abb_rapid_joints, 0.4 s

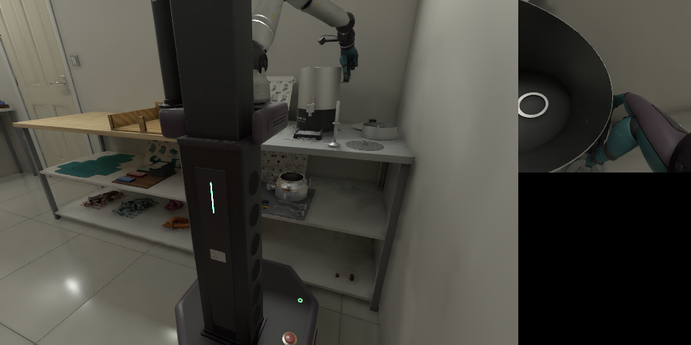R joints 5 46 -31 63 40 42 -46, 709 -231 1036, -1 -19 -98, 100 0 -1, 95, tips 15 -9 124, 24 102 125, 6 101 125, -10 43 56, -22 42 51. Torso joints 664. Base. Camera -594 -298 1044, 86 35 -37, 37 -93 -2
MoveAbsJ [4.7,45.7,-31.5,62.8,39.7,42.2,-46.0], vmax, fine, tool0;
g_MoveTo 95.3;
Set_thumb [15.2,-8.8,123.8];
Set_index [23.9,101.7,125.0];
Set_middle [6.2,101.2,125.4];
Set_ring [-9.7,43.0,55.9];
Set_little [-21.9,41.6,51.1];
Set_torso [664.0];
Set_base [0.0,0.0,0.0];

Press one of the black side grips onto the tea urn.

MoveAbsJ [4.8,45.2,-31.3,63.1,39.9,41.9,-46.5], vmax, fine, tool0;
g_MoveTo 96.0;
Set_thumb [15.5,-11.8,122.8];
Set_index [23.8,104.2,124.8];
Set_middle [6.4,104.5,125.3];
Set_ring [-9.8,42.3,56.1];
Set_little [-21.3,40.7,51.9];
Set_base [-0.1,0.0,0.0];
